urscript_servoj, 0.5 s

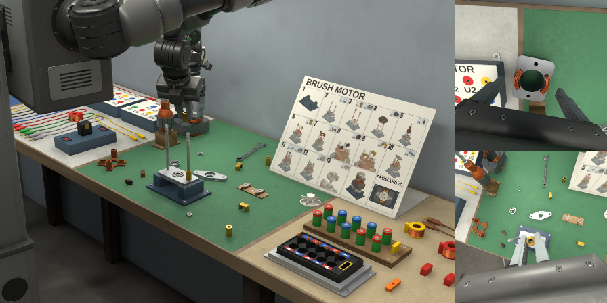R joints 102 8 -117 136 -61 -35 -5, 401 -54 1105, 34 27 -90, 60 -80 0, 15. L joints 83 13 -128 41 -57 24 -55, 660 298 965, 0 0 -100, -3 -100 0, 104. Torso joints 928. Base. Camera -480 -1361 1678, 57 72 -40, 79 -61 1
servoj([1.7764, 0.1429, -2.0505, 2.3788, -1.0635, -0.6181, -0.0893]) # right
rq_move(221) # right
servoj([1.4504, 0.2350, -2.2408, 0.7125, -0.9862, 0.4190, -0.9595]) # left
rq_move(13) # left
set_torso([0.928])
set_base([0.000, 0.000, 0.0000])

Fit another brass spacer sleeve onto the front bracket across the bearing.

servoj([1.8228, -0.1766, -2.0909, 2.3875, -1.1639, -0.6358, 0.4010]) # right
rq_move(227) # right
servoj([1.4502, 0.2323, -2.2418, 0.7099, -0.9869, 0.4199, -0.9589]) # left
